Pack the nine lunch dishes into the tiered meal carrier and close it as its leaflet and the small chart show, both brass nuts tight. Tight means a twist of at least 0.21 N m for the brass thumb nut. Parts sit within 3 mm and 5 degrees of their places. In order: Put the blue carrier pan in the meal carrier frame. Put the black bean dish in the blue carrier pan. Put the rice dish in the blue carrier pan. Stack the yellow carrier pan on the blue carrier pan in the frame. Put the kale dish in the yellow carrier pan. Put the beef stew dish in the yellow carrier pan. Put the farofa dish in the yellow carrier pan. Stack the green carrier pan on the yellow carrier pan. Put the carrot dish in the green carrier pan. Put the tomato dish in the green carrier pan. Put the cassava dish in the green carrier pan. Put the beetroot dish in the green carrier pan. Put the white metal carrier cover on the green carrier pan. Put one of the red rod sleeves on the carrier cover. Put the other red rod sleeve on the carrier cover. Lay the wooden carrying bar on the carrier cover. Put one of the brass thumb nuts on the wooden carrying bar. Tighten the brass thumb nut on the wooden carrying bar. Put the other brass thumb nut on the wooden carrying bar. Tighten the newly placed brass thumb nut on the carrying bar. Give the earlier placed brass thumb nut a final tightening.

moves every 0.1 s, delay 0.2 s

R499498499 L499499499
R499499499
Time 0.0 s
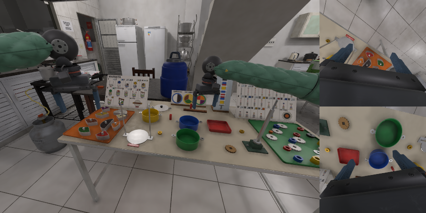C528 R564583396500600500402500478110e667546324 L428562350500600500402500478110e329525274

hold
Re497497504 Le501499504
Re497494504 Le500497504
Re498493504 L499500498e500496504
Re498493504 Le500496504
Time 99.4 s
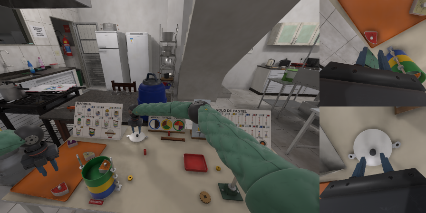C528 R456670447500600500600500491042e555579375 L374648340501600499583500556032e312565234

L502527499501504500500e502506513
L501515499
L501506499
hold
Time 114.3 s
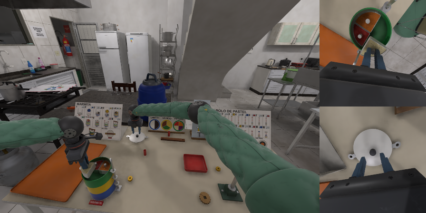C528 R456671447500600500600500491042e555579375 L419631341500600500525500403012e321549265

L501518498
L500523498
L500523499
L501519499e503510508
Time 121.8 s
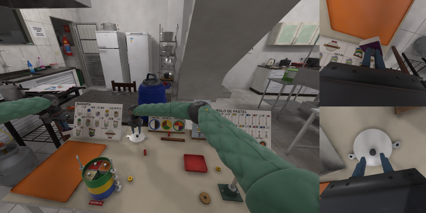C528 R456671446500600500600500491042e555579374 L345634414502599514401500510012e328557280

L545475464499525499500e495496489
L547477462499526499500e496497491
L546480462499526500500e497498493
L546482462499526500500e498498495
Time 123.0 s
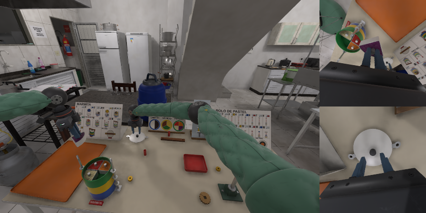C528 R456671447500600500600500491042e555579375 L403610365513599505471499596012e320549261

L545506461499529499500e506503516
L541515464500531499500
L532528472500531500500
L521538481499529500500
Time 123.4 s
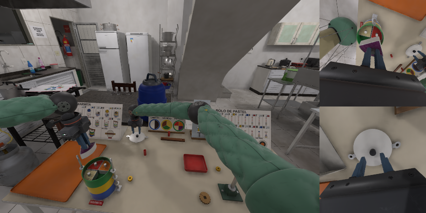C528 R456671447500600500600500491042e555579375 L423611348514599498514500599012e321549265

L511536490499522500500e505518516
L505528496500514500500e504512511
L502515498501507500500
L501507498
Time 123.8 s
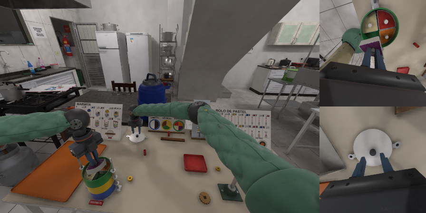C528 R455672447500600500600500491042e554580374 L432628339511599492555501583012e324556272

L501501499500500500500
hold
hold
hold
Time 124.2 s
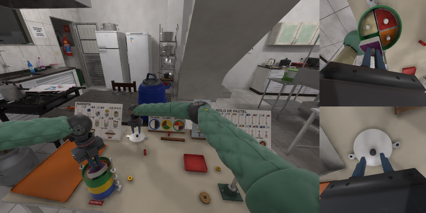C528 R456671447500600500600500491042e555579375 L432631339511599492558500581012e324556273

hold
hold
hold
L501499499
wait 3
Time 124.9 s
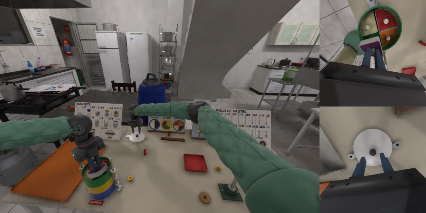C528 R455671447500600500600500491042e555579375 L432631339511599492558500581012e324556272

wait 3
R502504500500498500500 L502503500
R502511501500497500500 L502510500501500500500
R502517501500497501500 L502518499
R501519500 L502524498
R501514500 L502524498
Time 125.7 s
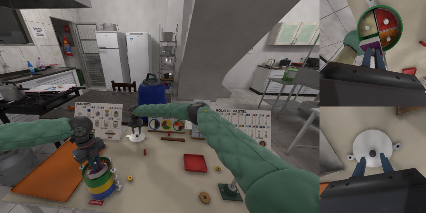C528 R456673447500600500600499493042e554581374 L432633339511599492558500581012e324558273

R501506499 L501519499e504510507
R502501498 L502512499e503506506
R502499498500500500460 L502505499e502505505
R502498499500500500460 Le502503503
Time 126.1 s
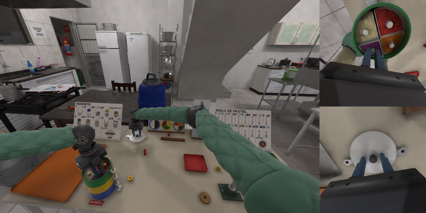C528 R456680448500600499600500495042e553585374 L432644339511599492558500581012e324563274

R501498500501500500460 L501499499
R501500499500500500466
R501498499500500500500
R501498499
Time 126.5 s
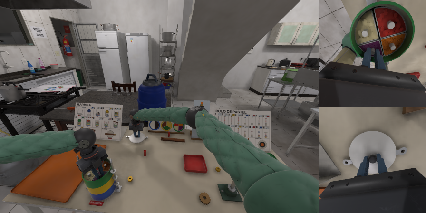C528 R456681448500600500600500495021e552586374 L433647339511599492558499581012e324564274

L501499499500500500510
hold
hold
hold
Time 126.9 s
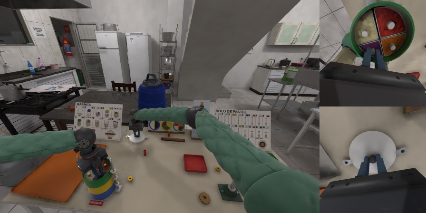C528 R456681448500600500600500495021e552586374 L432647339512599492558499581022e324564274

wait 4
R501497499
hold
hold
hold
R502491499 L502491499
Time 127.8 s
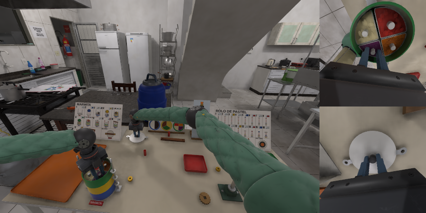C528 R456681448500600500600500495021e552585374 L432647339512599492558499581022e324564274

R502482498 L502484499
R501468495 L501476499
R501457490 L500468500
R501449480 L494459502e500482496
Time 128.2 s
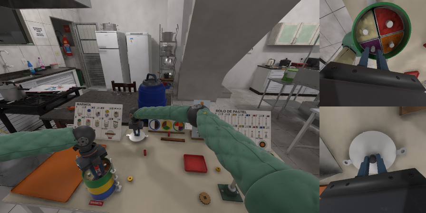C528 R456674446500600500600500495021e555581374 L433641338512599492558499581022e324562273

R502451469e514475502 L486455505500500501526
R502456458 L471461510
R501462451499501500500 L458473516501500501500
R501469446 L448489519
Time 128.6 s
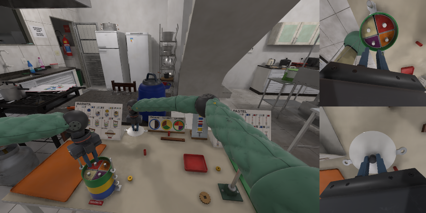C528 R456654434500600501600500495021e566567375 L425623341511599493558500581041e321553267

R500470447 L445498521501500501500
R500471445 L443503522501500502500
R498470445499501500500 L444504521
R494470444 L444505521501500502500e497504491
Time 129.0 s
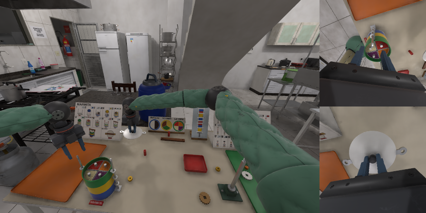C528 R456642414500600501600500494021e574560375 L404621350510599494558499581048e318555258

R491470445e493484499 L443507521501500502500e498503495
R487471445e487483500 L443509521501500503500e500505498
R484471447499501500500 L444511521e500506502
R480473447 L445514521501500502500e501507505
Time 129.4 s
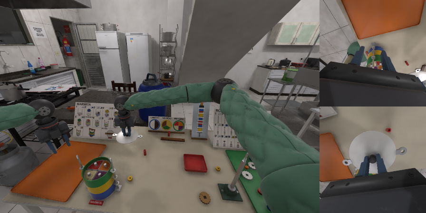C528 R452628388500600500600500493021e576549374 L376624360508600495558500581048e315557250

R477472449 L446515521502500502500e502506508
R475473451 L447515520502500502500
R472472450500501500500 L445515520
R473474453 L449515519501500502500
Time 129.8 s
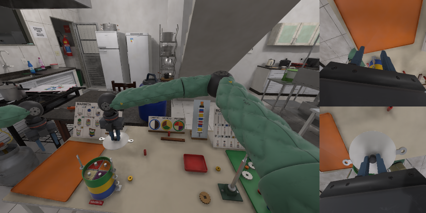C528 R442616366500600500600500492021e567541374 L351631370506600496558500581048e315559250

R474476454 L453515518502500503500e505507518
R478486461 L465513514502500503500e505506516
R483499469 L478512509502500504500e505505516
R491512481 L490509504502500504500
